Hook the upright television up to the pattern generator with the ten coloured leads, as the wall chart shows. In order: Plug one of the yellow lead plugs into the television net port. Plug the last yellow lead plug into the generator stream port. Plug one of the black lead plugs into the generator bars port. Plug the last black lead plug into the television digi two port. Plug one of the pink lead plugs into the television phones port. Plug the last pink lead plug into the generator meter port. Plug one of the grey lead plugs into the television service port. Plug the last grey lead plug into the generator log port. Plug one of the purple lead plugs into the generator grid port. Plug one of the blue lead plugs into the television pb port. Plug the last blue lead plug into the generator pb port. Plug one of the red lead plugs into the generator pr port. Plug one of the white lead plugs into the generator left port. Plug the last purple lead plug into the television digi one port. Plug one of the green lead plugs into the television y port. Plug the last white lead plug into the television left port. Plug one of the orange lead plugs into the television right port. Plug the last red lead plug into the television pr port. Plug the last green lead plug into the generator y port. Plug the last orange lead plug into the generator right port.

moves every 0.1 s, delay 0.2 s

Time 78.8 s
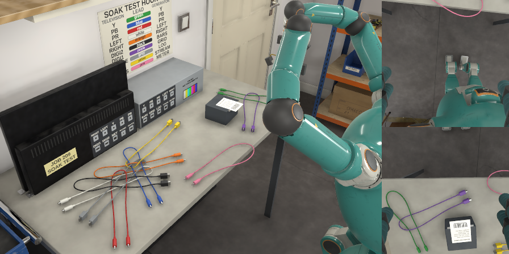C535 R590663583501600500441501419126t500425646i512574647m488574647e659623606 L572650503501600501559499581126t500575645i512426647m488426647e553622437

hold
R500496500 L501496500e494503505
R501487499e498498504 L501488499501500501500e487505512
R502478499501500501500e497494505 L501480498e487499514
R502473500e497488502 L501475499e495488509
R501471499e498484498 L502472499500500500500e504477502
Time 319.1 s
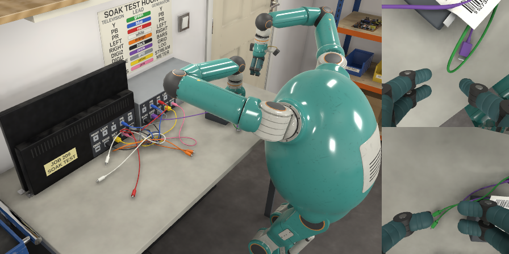C535 R573689626500600500459500409026t500478630i512521631m488521630e642634655 L540713573500600500597500523034t500526646i512475647m488475647e487646522

L500503500500485500500e502492500
L502502500500491500500e508472502
L502502500499491500500e517447504
L504503499499492499500e533429509
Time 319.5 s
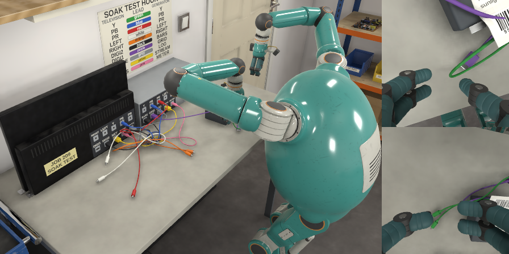C535 R573688626500600500459500409026t500478630i512521631m488521630e642633655 L540714573500600500587500549034t500526646i512475647m488475647e489641523

Re500500499 L500502500500491500500e543426508
L497500501501490501500e538444505
L497503501500489500500e533465508
Re500500500 L499515499499488499500e537474516
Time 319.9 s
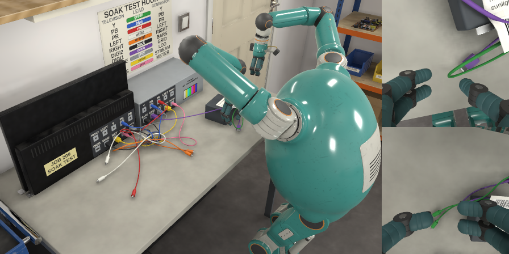C535 R573688626500600500459500409026t500478630i512521631m488521630e642634655 L540715573500600500580500561034t500526646i512475647m488475647e504612526

L499519502501489500500e545476522
L499525501501493501500e534491524
L500526500e521504522
L500521500e514506517
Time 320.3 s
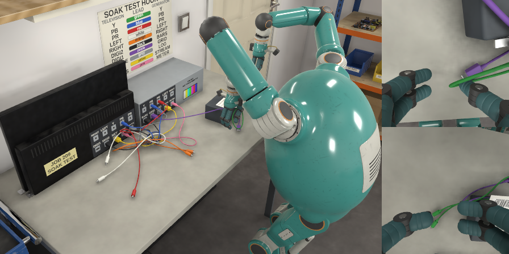C535 R573689626500600500459500409026t500478630i512521631m488521630e642634655 L540723573500600500570500572034t500526646i512475647m488475647e519605534

L500516500t500495500i500505500m500505500e510506513
L500508500500500500500e505504507
Lt500495500i500505500m500505500e501501502
Lt500495500i500505500m500505500
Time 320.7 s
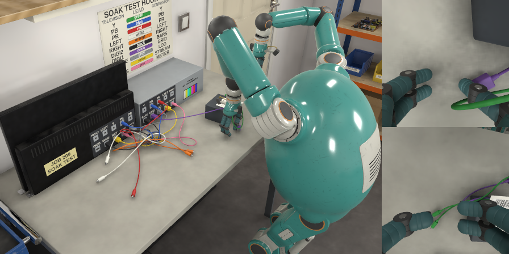C535 R573688626500600500459500409026t500478630i512521631m488521630e642634655 L540730573500600500569500572027t500523646i512478647m488478647e523607540

Lt500495500i500505500m500505500
Lt500495500i500505500m500505500
Lt500495500i500505500m500505500
Lt500495500i500505500m500505500
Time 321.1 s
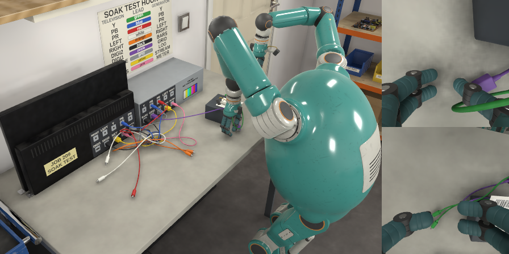C535 R573689626500600500459500409026t500478630i512521631m488521630e642634655 L540730573500600500569500572016t500517646i512484647m488483647e523607540

Lt500495500i500505500m500505500
Lt500495500i500505500m500506500
Lt500495500i500506500m500506500
Lt500495500i500506500m500506500
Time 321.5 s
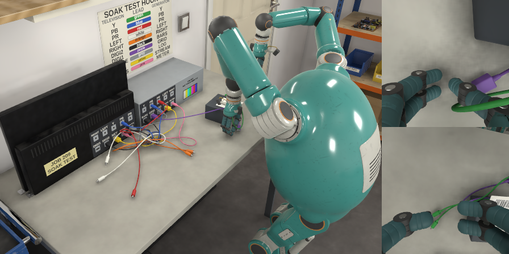C535 R573689626500600500459500409026t500478630i512521631m488521630e642634655 L540730573500600500569500572005t500511646i512489647m488489647e523607540

Lt500499500i500501500m500501500
Lt500495498i500504498m500504498
Lt500491496i500507497m500507497
Lt500487494i500510496m500511496
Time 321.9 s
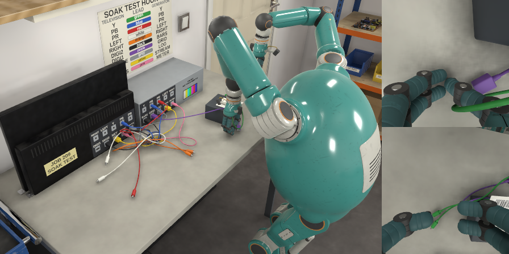C535 R573689626500600500459500409026t500478630i512521631m488521630e642634655 L540730573500600500569500572000t500507645i512494647m488494647e523607540

Lm500509496
L499498499t500497499i500503499m500503499
L497493496t500499500i500501500m500501500
L493488492i500501500
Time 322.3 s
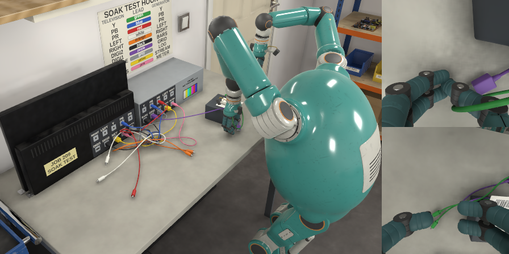C535 R573689626500600500459500409026t500478630i512521631m488521630e642634655 L540730573500600500569500572000t500504644i512497646m488497646e523607539

L489483487t500496498i500503499m500503499
L486481483t500491496i500507497m500507497
L484483480t500488494i500509496m500509496
L482486478
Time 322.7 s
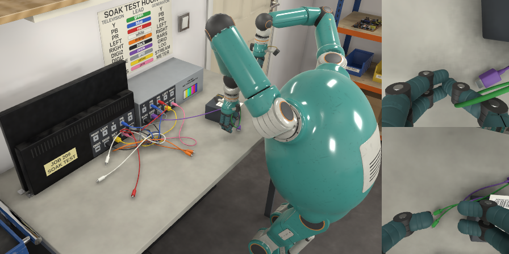C535 R573689626500600500459500409026t500478630i512521631m488521630e642634655 L536723568500600500569500572000t500504645i512496646m488496646e519602531

L481489476m500509496
L480491476e491491473
L480493476e491492473
L481493475e488495470
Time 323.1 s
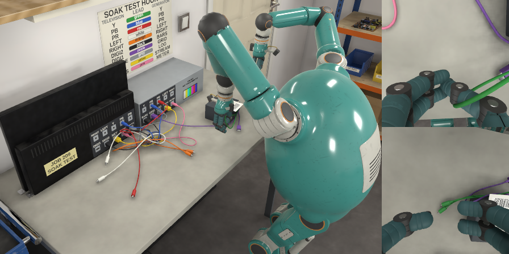C535 R573689626500600500459500409026t500478630i512521631m488521630e642634655 L528718558500600500569499572000t500503644i512497646m488497646e514597519

L480492475e482500464
L480493475e475507457
L480493475e473513453
L480493476500500501500e475516451
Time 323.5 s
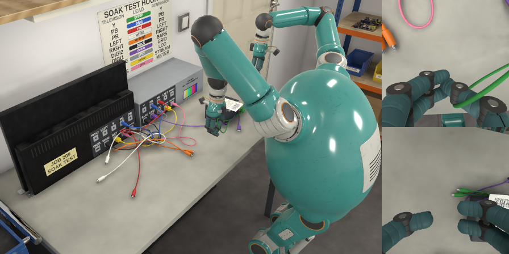C535 R573689626500600500459500409026t500478630i512521631m488521630e642634655 L520715547501600500569499572000t500503644i512497646m488497646e506597503

L481492477e479518451
L482493478e483521453
L486495481e488520461
L489496485e492517469
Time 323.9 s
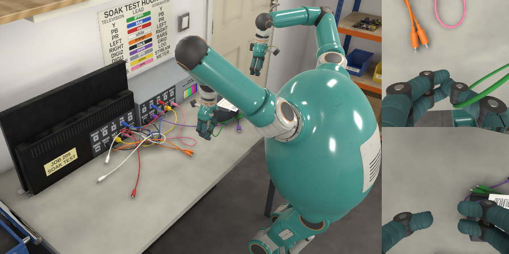C535 R573689626500600500459500409026t500478630i512521631m488521630e642634655 L512712537500600501569499572000t500503644i512497646m488497646e497605482

L494497493e496509484
L498499498
hold
hold
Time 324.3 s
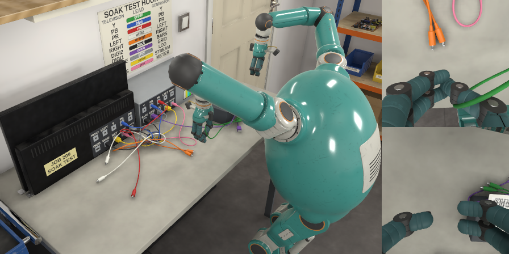C535 R573688626500600500459500409026t500478630i512521631m488521630e642634655 L509711533500600500569500572000t500503644i512497646m488497646e495610473

hold
hold
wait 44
L494501492500501500500e497509487
L488502484500502500500e495518472
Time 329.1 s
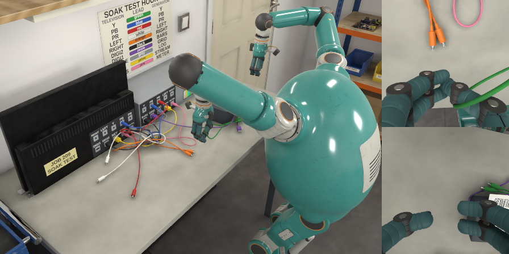C535 R573689626500600500459500409026t500478630i512521631m488521630e642634655 L509711533500600500569500572000t500503644i512497646m488497646e495610473

L482503476500504500500e495528459
L479504470500505500500e499534452
L476503467500506501500e505535448
L475504466500506501500e510535451
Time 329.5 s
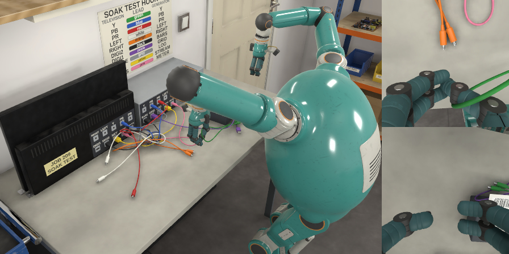C535 R573689626500600500459500409026t500478630i512521631m488521630e642634655 L504712525501600500572500569000t500503644i512497646m488497646e493621457

L474505464500506501500e516530455
L475506464499506501500e518524461
L477509464499506501500
L479513464500506500500
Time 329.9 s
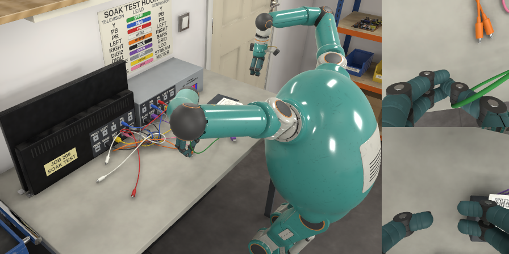C535 R573689626500600500459500409026t500478630i512521631m488521630e642634655 L494714510500600501578500562000t500503644i512497646m488497646e500634437

L481517466500507500500
L484520467499507501500
L487520470499506501500
L490519475500504501500e513502489
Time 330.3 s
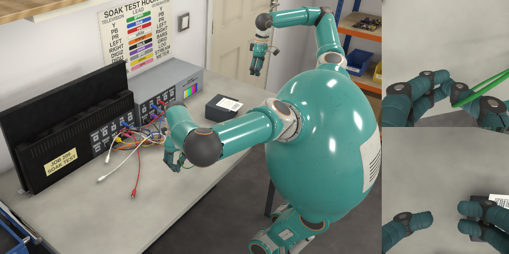C535 R573689626500600500459500409026t500478630i512521631m488521630e642634655 L485720495501600500584499554000t500503644i512497646m488497646e508641426

L493516480500503500500e509498493
L494513484500503500500
L496507492
hold
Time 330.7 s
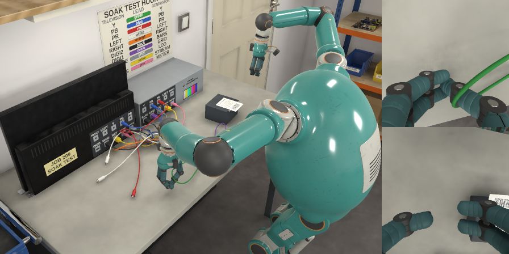C535 R573688626500600500459500409026t500478630i512521631m488521630e642634655 L482727485500600500587500549000t500503644i512497646m488497646e513641423

hold
hold
hold
hold
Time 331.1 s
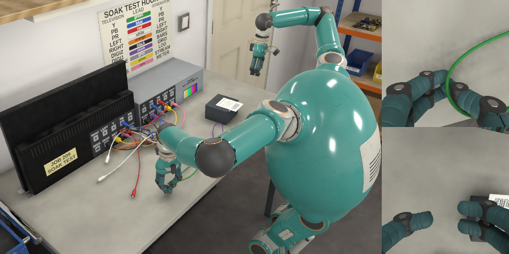C535 R573689626500600500459500409026t500478630i512521631m488521630e642634655 L481728484500600500588500548000t500503644i512497646m488497646e513642423

L500500500
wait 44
R492500489500502500500
R484501478500504500500
R477501469500506500500
R473501463500507500500
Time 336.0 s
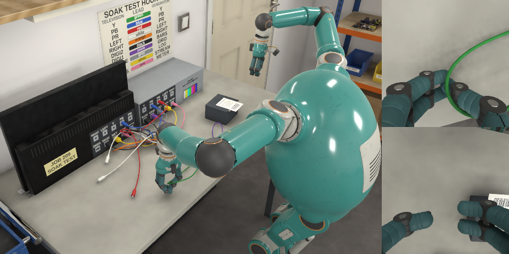C535 R571689623500600500457500410026t500478630i512521631m488521630e637633655 L481728484500600500588500548000t500503644i512497646m488497646e513642423

R470501457500508500500e446494493
R467502454500509500500e443492488
R465502451499510501500e442493483
R465502451499511501500e443494478
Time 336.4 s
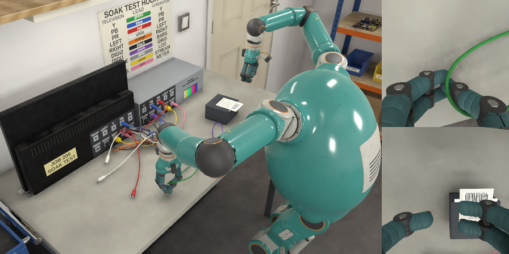C535 R559689607500600500448501415026t500478630i512521631m488521630e615631652 L481728484500600500588500548000t500503644i512497646m488497646e513641423

R466501452499510500500e445495473
R466501452500510500500e449493469
R468502455500509501500
R471502459499508501500
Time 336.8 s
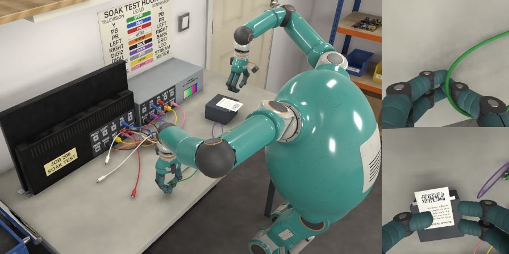C535 R544690586501600500435501424026t500478630i512521631m488521630e591629641 L481728484500600500588500548000t500503644i512497646m488497646e513641423

R475502463499508500500
R478501469499507500500
R481501474500505501500
R485501479500503501500e485497480
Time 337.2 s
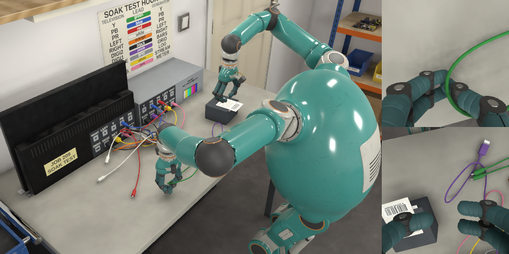C535 R533691569501600500426501432026t500478630i512521631m488521630e576628628 L481728484500600500588500548000t500503644i512497646m488497646e513641423

R492500488
hold
hold
hold
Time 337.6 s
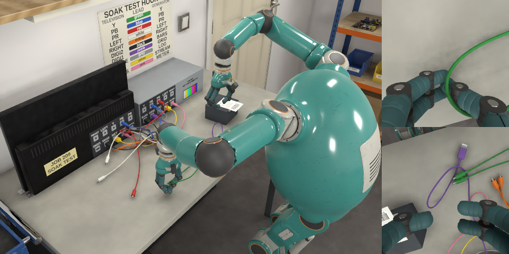C535 R527691561500600500424501436026t500478630i512521631m488521630e572628622 L481728483500600500588500548000t500503644i512497646m488497646e513641423

hold
hold
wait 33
L500488500
L501475501500499500500
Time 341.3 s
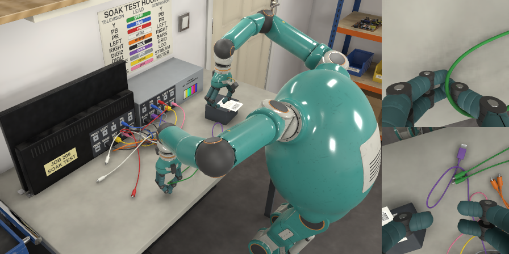C535 R528691562500600500424500435026t500478630i512521631m488521630e572628622 L481728484500600500588500548000t500503644i512497646m488497646e513641423

L502463502
L501457502500499500500
L500452501500498500500e506505496
L498449498e504505497
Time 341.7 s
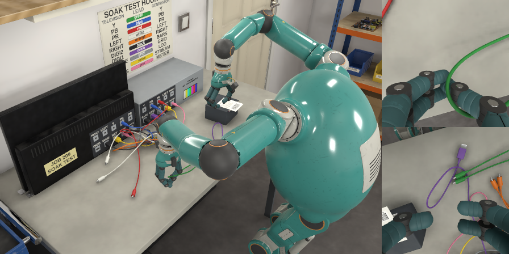C535 R528691562500600500424500435026t500478630i512521631m488521630e572628622 L481717484500600500587500549000t500503644i512497646m488497646e516642420

L490454488e504505497
L482462476500498500500
L475477466
L471492461499498500500
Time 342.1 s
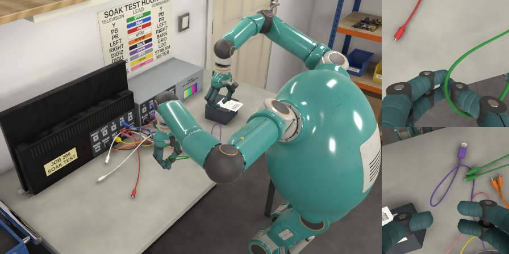C535 R528691562500600500424500435026t500478630i512521631m488521630e572628622 L479698482500600501586500551000t500503644i512497646m488497646e518644419

L470509461e507504495
L472523464499498500500e505505496
L477535472e503503498
L483544478499498501500e502500499
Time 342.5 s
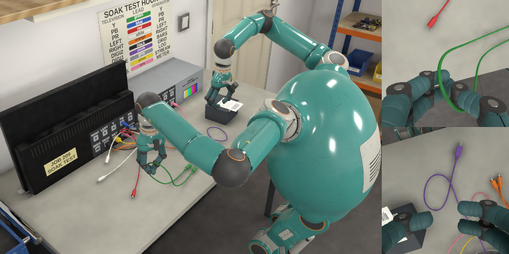C535 R528691562500600500424500435026t500478630i512521631m488521630e572628622 L467695465500600500585499553000t500503644i512497646m488497646e522646416

L487547483e498501501
L488544487500499501500e496500502
L490540489e493499504
L492534490500498501500e493498504
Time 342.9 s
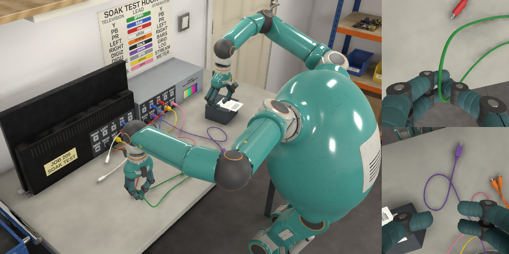C535 R528691562500600500424500435026t500478630i512521631m488521630e572628622 L460714456500600500583500555000t500503644i512497646m488497646e521646417

L494527492e491495506
L495521495t500490495m500508496e492493506
L497512497t500500498i500499499m500499499
Lt500518501i500482501m500482501
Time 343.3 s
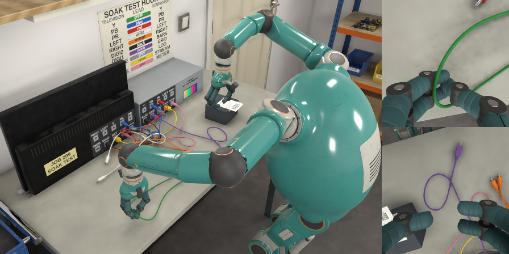C535 R528691562500600500424500435026t500478630i512521631m488521630e572628622 L457728452500600500582500557000t500503644i512497646m488497646e518644419

Lt500525502i500472501m500475501
Lt500529502i500472501m500472501
hold
hold
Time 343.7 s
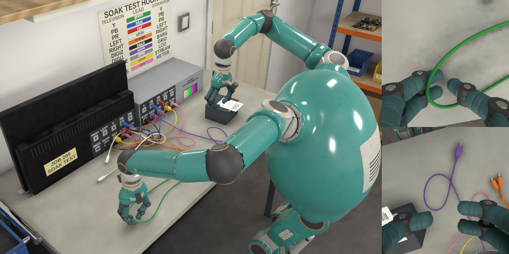C535 R528691562500600500424500435026t500478630i512521631m488521630e572628622 L456729451500600500582500557024t500521646i512479647m488480647e518643419

hold
hold
hold
L501499501
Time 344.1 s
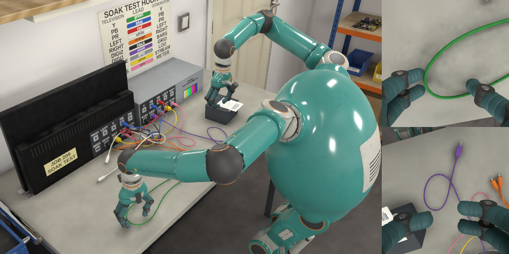C535 R528691562500600500424500435026t500478630i512521631m488521630e572628622 L456729451500600500582500557051t500535646i512466647m488466647e518643419

L503493506
L505486510
L501479514
L494475517500503499500
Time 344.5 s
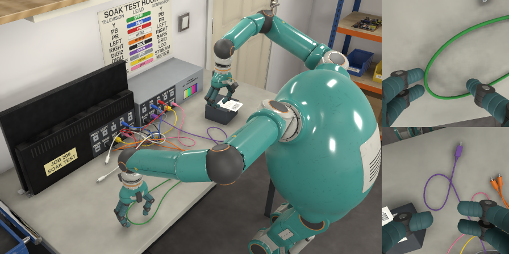C535 R528691562500600500424500435026t500478630i512521631m488521630e572628622 L457727453500600500582500557052t500535646i512466647m488466647e518643418

L487472521500511499500
L483470523500518500500
L483471523500520500500
L485474521500519500500
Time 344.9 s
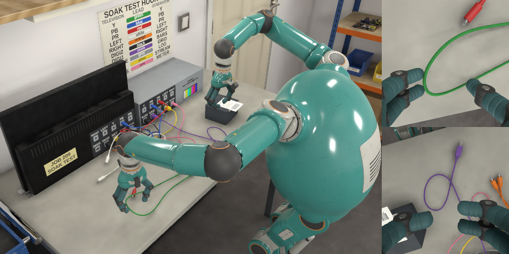C535 R528691562500600500424500435026t500478630i512521631m488521630e572628622 L454716460500600500588500548052t500535646i512466647m488466647e514641422

L487478517500516500500
L489483513500512500500
L494490508500507500500
hold
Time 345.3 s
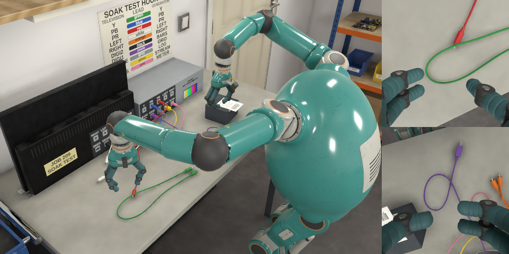C535 R528691562500600500424500435026t500478630i512521631m488521630e572628622 L447706469500600500597499524052t500535646i512466647m488466647e508639428

hold
hold
R508499509 L495501513500505501500t500491500i500509500m500509500
R516499520500498500500 L490501528500511501500t500487500i500512500m500512500
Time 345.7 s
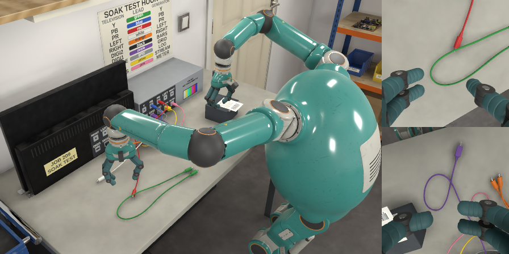C535 R528691562500600500424500435026t500478630i512521631m488521630e572628622 L446704470501600500598499520052t500535646i512466647m488466647e507638428

R523498530501496501500 L487501540499516500500i500512500m500512500
R528498535501495501500e531498530 L485501547499520500500t500495499i500504499m500504499
R534498540501495501500e540498534 L483502553500524500500t500498500i500503500m500503500
R537498543501494500500e547500535 L481502556500525501500t500499500i500502500e473491548
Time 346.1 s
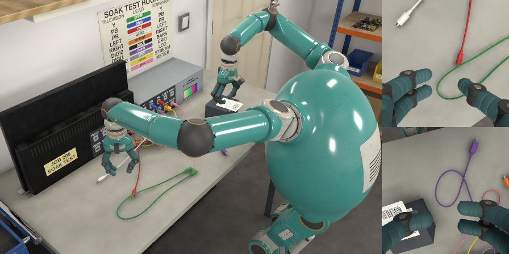C535 R537690573499600501427500432026t500478630i512521631m488521630e582627633 L441705485500600500600500498028t500523646i512477647m488477647e498635439

R539497546501493500500e552502533 L480503555500524501500e475494550
R540496547502493501500e558503530 L478503551500523501500e479498550
R540497547502493501500e561505526 L478507541500520500500e482503545
R539497547502493500500e564504520 L478507533500516501500
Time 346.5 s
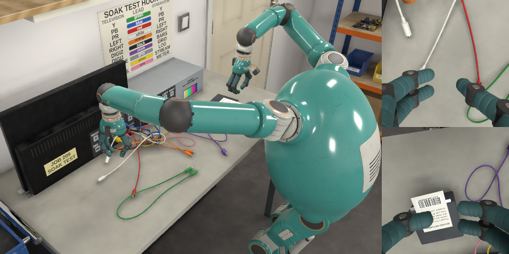C535 R553689592497600502434499425026t500478630i512521631m488521630e604628648 L432706508500600500593500463026t500522646i512479647m488479647e487633461

R539497547501493500500 L479508525501510501500
R540497547501493500500 L481508518
R539496547502493501500 L489503509500501500500
R540497547502493501500
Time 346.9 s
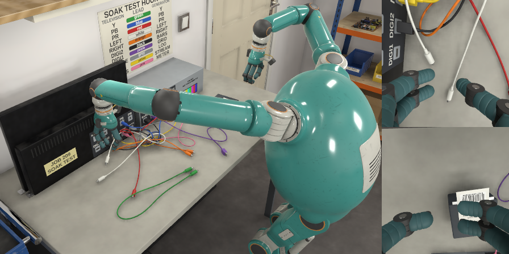C535 R569688613495600503442499418026t500478630i512521631m488521630e634631654 L422709519500600500586500448026t500522646i512479647m488479647e481637476

R540497547502493501500 L500500499
R540496546501493501500
R537497544501494500500
R534497540501494500500
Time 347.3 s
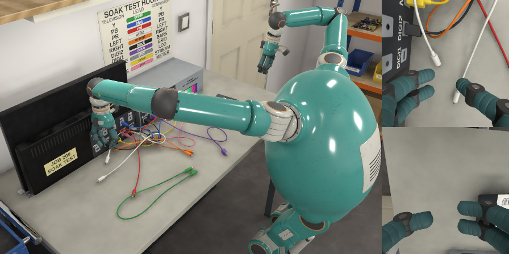C535 R584686630493600504450500413026t500478630i512521631m488521630e656633651 L422709520500600500585500448026t500522646i512479647m488479647e481638478

R530497536502494500500
R527498531502496500500
R522499526501497500500
R517499520
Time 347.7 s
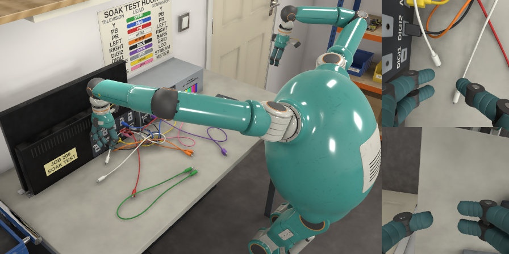C535 R599685648491600504458500409026t500478630i512521631m488521630e679634640 L422709520500600500585500448026t500522646i512479647m488479647e481638478

R509499512
hold
R500500500
hold
